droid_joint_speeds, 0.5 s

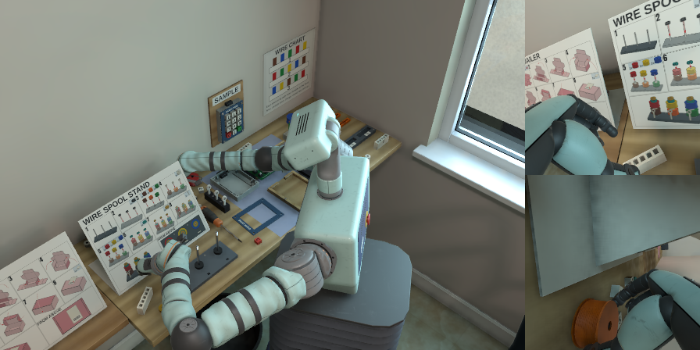R joints 53 33 -29 50 95 -54 -81, 685 -230 25, 55 -10 -83, 17 98 0, 30, tips 13 9 104, 13 66 105, 5 37 54. L joints 75 74 -73 123 67 -69 115, 509 181 176, 5 -30 -95, -99 -17 0, 24, tips 12 -14 105, 13 -65 106, 5 -36 62. Torso joints 243. Base. Camera -47 1045 1441, 19 -72 -67, -97 -25 0

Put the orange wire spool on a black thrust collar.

[-0.11, 0.29, -0.02, 0.56, -0.04, -0.15, 0.47, 0.82, 0.000, 0.000, 0.000, 0.000, 0.000, 0.000, 0.000, 0.000, 0.000, 0.00, 0.00, 0.00, 0.00, 0.00, 0.00, 0.00, 0.70, 0.000, 0.000, 0.000, 0.000, 0.000, 0.000, 0.000, 0.000, 0.000, 0.000, 0.000, 0.000, 0.000]
